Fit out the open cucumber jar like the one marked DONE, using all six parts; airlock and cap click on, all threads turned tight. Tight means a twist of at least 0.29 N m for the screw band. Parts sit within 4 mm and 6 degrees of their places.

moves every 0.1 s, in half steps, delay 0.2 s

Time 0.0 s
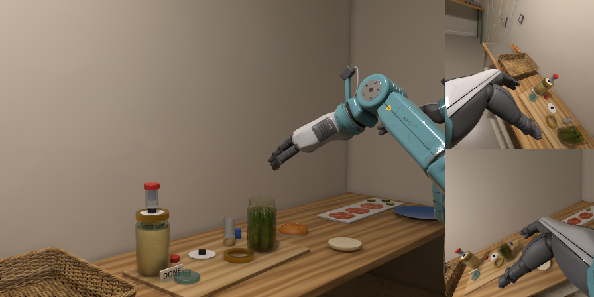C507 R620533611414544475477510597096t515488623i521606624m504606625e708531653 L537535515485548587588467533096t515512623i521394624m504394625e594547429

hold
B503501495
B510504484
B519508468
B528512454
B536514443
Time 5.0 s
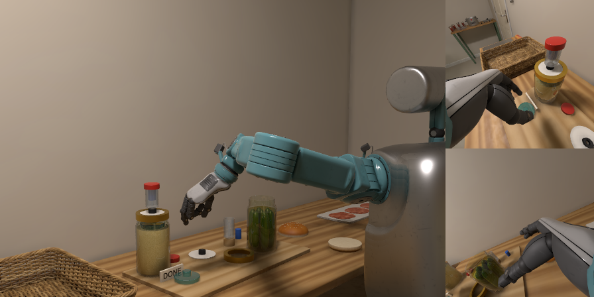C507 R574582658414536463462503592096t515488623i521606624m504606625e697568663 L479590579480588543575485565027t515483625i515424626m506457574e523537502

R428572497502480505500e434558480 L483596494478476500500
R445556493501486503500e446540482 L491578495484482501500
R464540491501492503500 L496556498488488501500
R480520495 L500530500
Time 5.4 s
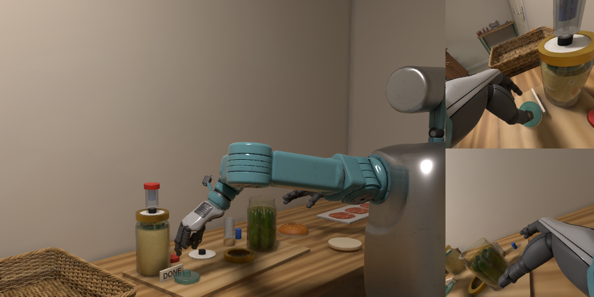C507 R557599657421535450447501585096t515488623i521606624m504606625e681582660 L474612576474594522561498579027t515483625i515424626m506457574e510545518

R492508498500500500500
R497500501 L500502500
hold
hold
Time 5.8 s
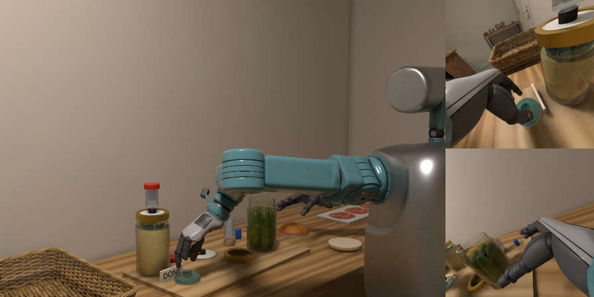C507 R555602656421534449446500584096t515488623i521606624m504606625e678584659 L474616576473594519559500581027t515483625i515424626m506457574e509547520

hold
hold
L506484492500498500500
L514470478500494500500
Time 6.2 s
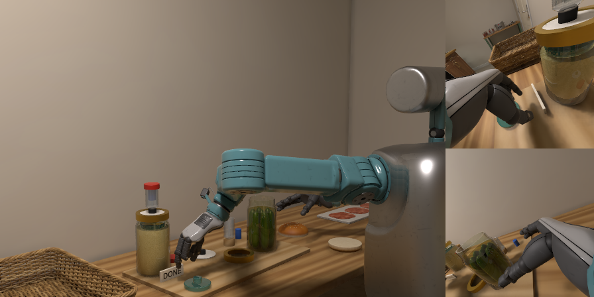C507 R555602656421534449446500584096t515488623i521606624m504606625e678584659 L474616576473594519559500581027t515483625i515424626m506457574e509547520

L530474450499488497500
L543490428499482497500
L538510439499484497500
L523524463498490499500
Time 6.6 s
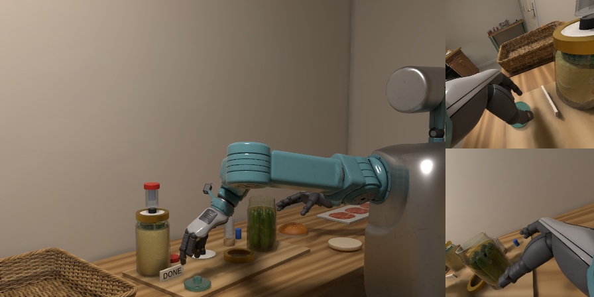C507 R555602656421534449446500584096t515488623i521606624m504606625e678584659 L480611567473595517552500585027t515483625i515424626m506457574e513541514

L510522485
L503510495
hold
L500502500
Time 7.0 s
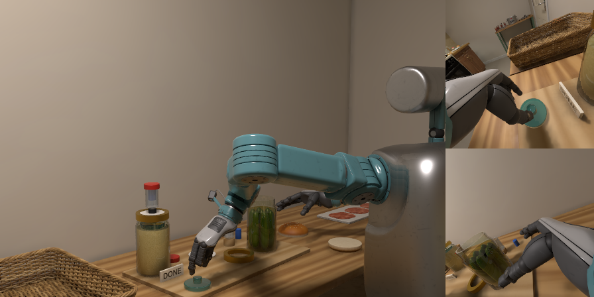C507 R555602656421534449446500584096t515488623i521606624m504606625e678584659 L483615562472595515548500588027t515483625i515424626m506457574e515540513

hold
hold
hold
L496508507t500494500i500506500
L494518512
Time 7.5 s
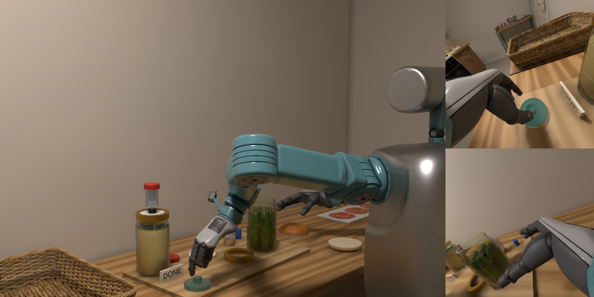C507 R555602656421534449446500584096t515488623i521606624m504606625e678584659 L483615562472595515548500588027t515483625i515424626m506457574e515540513

L494528512t500494500i500507500
L496530507t500495500i500507500m500499500
L499526502t500495500i500507500
L500518500t500495500i500507500
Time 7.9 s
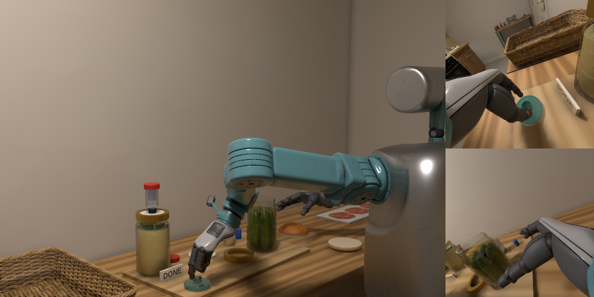C507 R555602656421534449446500584096t515488623i521606624m504606625e678584659 L482619564473595515548500588018t516477625i516430626m506457574e513542515

L500510500t499495500i500507500
Lt499495500i500507500
L500502500501498498500t500497499i501505498
L500502500t501491497i502510496m500500498
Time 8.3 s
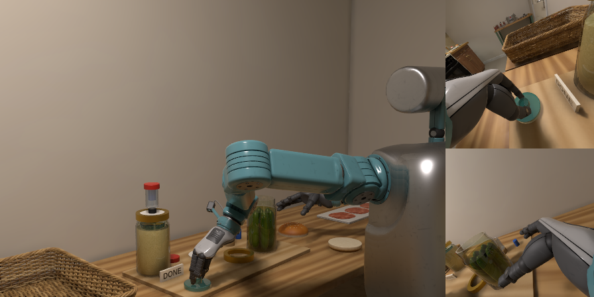C507 R555602656421534449446500584096t515488623i521606624m504606625e678584659 L482622564472595515548500588010t515472625i515437627m506456574e511543517

L500502500500500500500t501485495i502515494m500500497
Lt501486496i502514495
Lt500491498i501509498m500500497
Lt500493498i501507498m500500497
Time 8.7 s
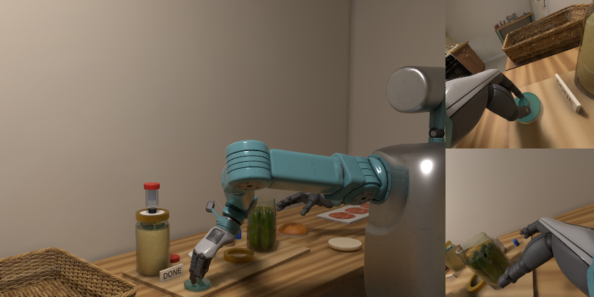C507 R555602656421534449446500584096t515488623i521606624m504606625e678584659 L482623564473595515548500588009t516471624i515439625m506456572e511544517

Lm500500497
Lm500500497
Lm500500497
hold
Lm500500497
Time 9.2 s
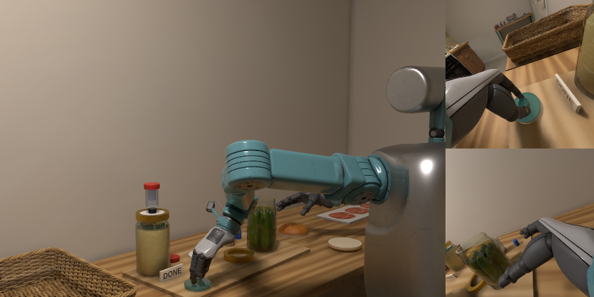C507 R555602656421534449446500584096t515488623i521606624m504606625e678584659 L482623564473595515548500588010t515472624i515438625m506456567e511544517

L500492500
L501478503500502500500
L506458510500508500500
L517438524500514500500
L527426540500518500500i501508498m500500499e504502493
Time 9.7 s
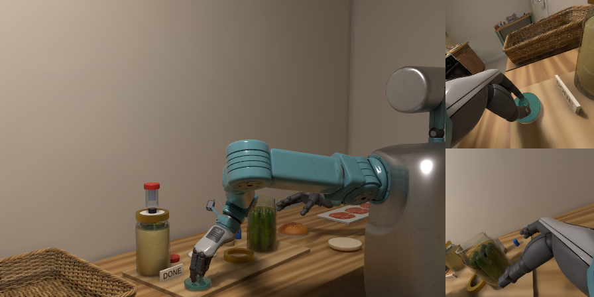C507 R555602656421534449446500584096t515488623i521606624m504606625e678584659 L482620564473595515549500587010t515472624i515438625m506456565e512542515

L535424556500522500500t501490498i502510497m500499498
L541430566500526500500t501488497i502511496
L544438572499528502500t501487497i502513496
L543448566499524502500t502485496i502514495
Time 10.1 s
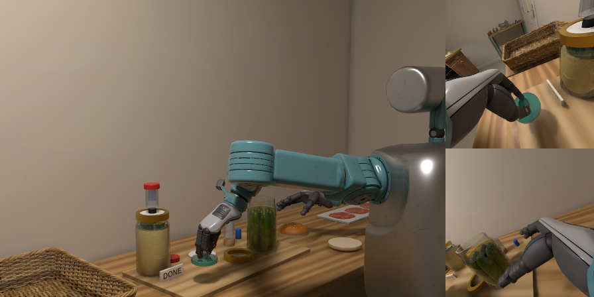C507 R555602656421534449446500584096t515488623i521606624m504606625e678584659 L488605574475595519561500579010t515472624i516438626m506455564e512544516

L534462553500520500500t502484496i502515495e479520541
L526470542500516500500e487494538
L525474540500516500500e491480536
L527474540500516500500e493476537
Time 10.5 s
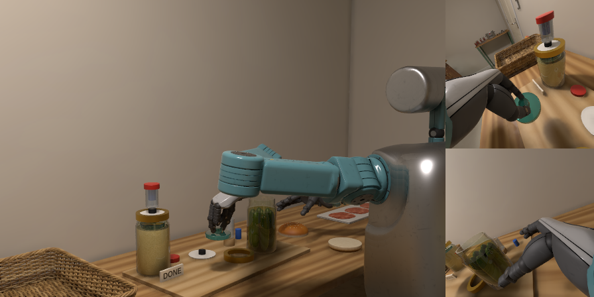C507 R555602656421534449446500584096t515488623i521606624m504606625e678584659 L496595586478595522572501569010t515471624i515439625m507455563e508549523

L526474542500516500500e494472535
L526474542502516501500e501454534
L525474544502516501500e511428535
L533470555502520501500e527394543
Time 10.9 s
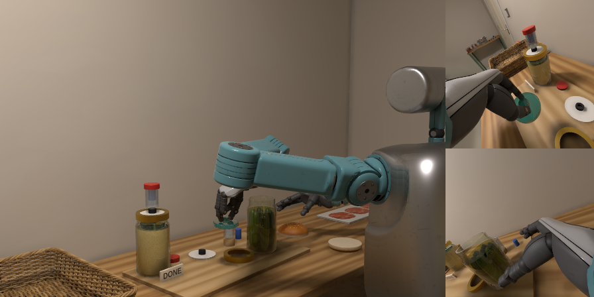C507 R555602656421534449446500584096t515488623i521606624m504606625e678584659 L501590594480595524579501561009t515471624i515439625m507455563e506544531

L544464572500526500500e536388557
L553460581500530500500e539408565
L556462584501530498500
L553464585501528498500
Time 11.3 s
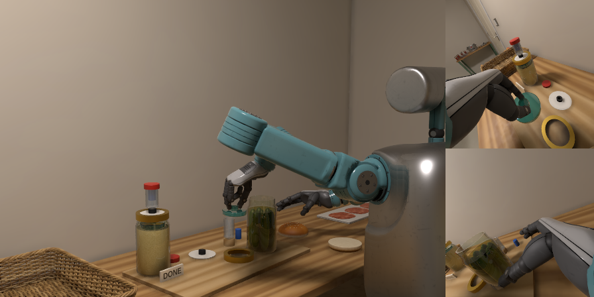C507 R555602656421534449446500584096t515488623i521606624m504606625e678584659 L508584605483595527587502549009t515471624i515439625m507455563e511524541

L552468587500528500500e529462566
L553476585500526500500e528472568
L551484584503524499500e526482567
L541498566503518499500e511502557
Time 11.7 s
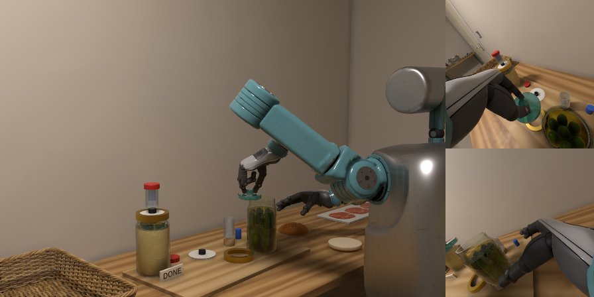C507 R555602656421534449446500584096t515488623i521606624m504606625e678584659 L520577624489595529596502529009t515471624i515439625m507455563e518512556

L527514540502512501500e499514542
L509518518
L502510505
L500504500
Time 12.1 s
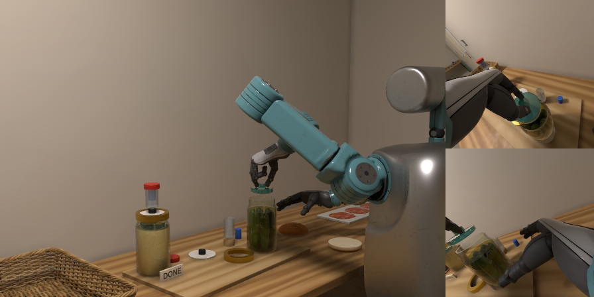C507 R555602656421534449446500584096t515488623i521606624m504606625e678584658 L529577637493595530599502516009t515471624i515439625m507455563e521511568

hold
hold
hold
L501504498497500505500
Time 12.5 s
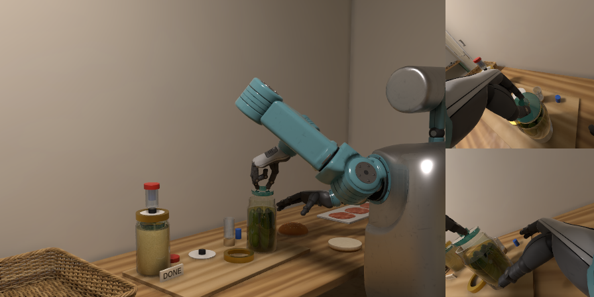C507 R555602656421534449446500584096t515488623i521606624m504606625e678584658 L529579638493595531599502516009t515471624i515439625m507455563e521512570

L503512499496500512500e506506523
L504522500495500513500e498516530
L503528499495500509500e495520527
L501536498e489524521
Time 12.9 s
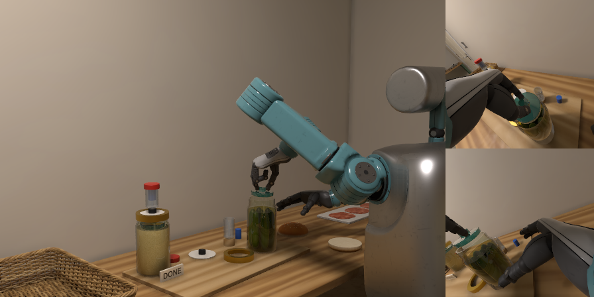C507 R555602656421534449446500584096t515488623i521606624m504606625e678584659 L529580638488595529598508516009t515471624i515439625m507455563e522513574

L500538500e484532519
L500534500e485526512
L500524500
L500512500
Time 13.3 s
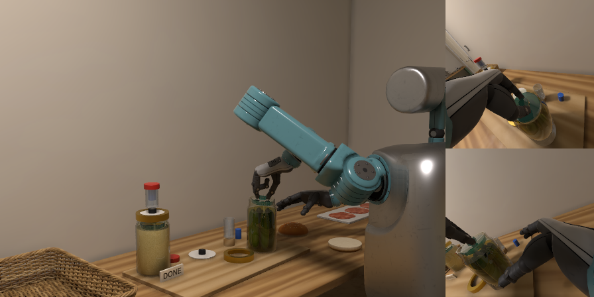C507 R555602656421534449446500584096t515488623i521606624m504606625e678584659 L530587638485595528598511515009t515471624i515439625m507455563e520517577

hold
hold
hold
hold
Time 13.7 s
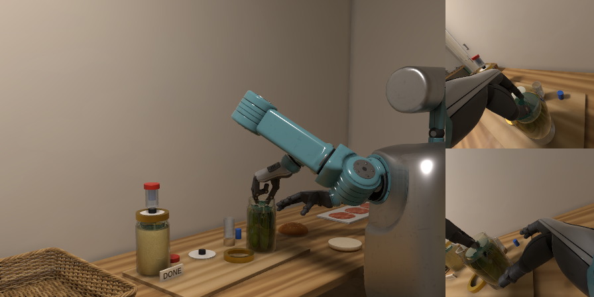C507 R555602656421534449446500584096t515488623i521606624m504606625e678584659 L529590638485595528598511516009t516470624i515438626m507455563e519519578

hold
hold
Lt500487496
Lt500494498i501508498
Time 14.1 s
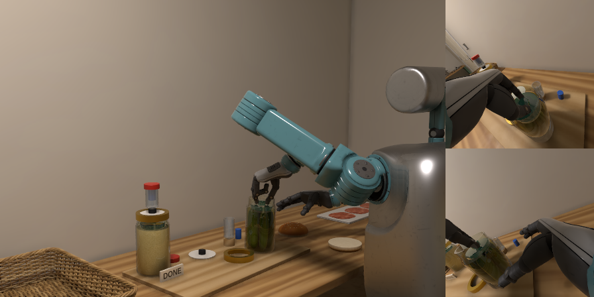C507 R555602656421534449446500584096t515488623i521606624m504606625e678584659 L529590638485595528598510516009t516470624i515438626m507455563e519519578

L502500501t500501500i500499500
hold
L503496499t500502500i500499500
L503480499t500503500i500499499
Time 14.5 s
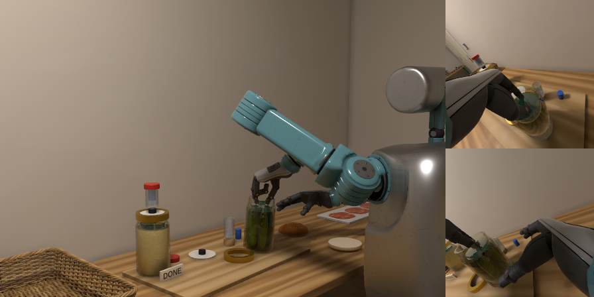C507 R555602656421534449446500584096t515488623i521606624m504606625e678584659 L529590638485595528598510516010t516471624i515437626m507455563e519519578

L498462499t500505500i500498499
L482446495t499511500i500491499m500500503
L459442488501498498500t499517500i500489500m500501507
L426466478504496497500t499509500m500500506
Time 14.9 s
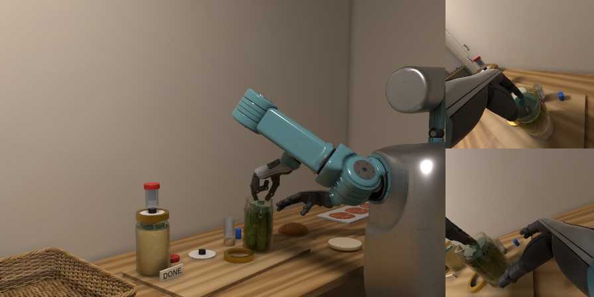C507 R555602656421534449446500584096t515488623i521606624m504606625e678584659 L529586638485595528598511515011t516471624i515434625m507455563e519518576

L403496471504494496500t500503500i500497500m500500506
L395524469503494495500m500501505e452562426
L398538471502494496500t500498500e457572435
L404554472504492497500m500501503e465572444
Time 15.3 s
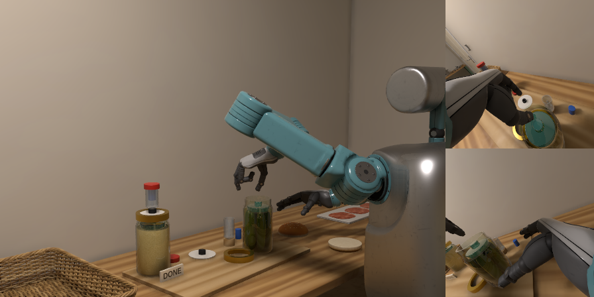C507 R555602656421534449446500584096t515488623i521606624m504606625e678584659 L513579633487595529598507519029t515484624i515424625m507455570e510524558

L413566474504492497500
L422578476504494497500
L432586479504494497500
L447594484504494497500
